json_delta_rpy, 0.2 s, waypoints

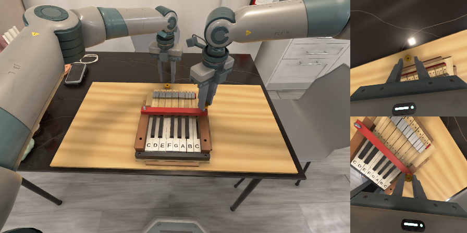R 545 -89 128, 0 0 -100, 61 -79 0, 25. L 754 60 63, 1 0 -100, -18 -98 0, 40. Base. Head 2 51. Camera 133 2 564, 62 2 -78, 4 -100 0

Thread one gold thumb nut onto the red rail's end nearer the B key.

{"right": {"position": {"x": 1.0, "y": 1.6, "z": 0.1}, "grip": 0.00}, "left": {"position": {"x": 0.1, "y": 1.5, "z": -0.1}, "rotation": {"roll": -0.1, "pitch": -0.1, "yaw": 0.0}}}
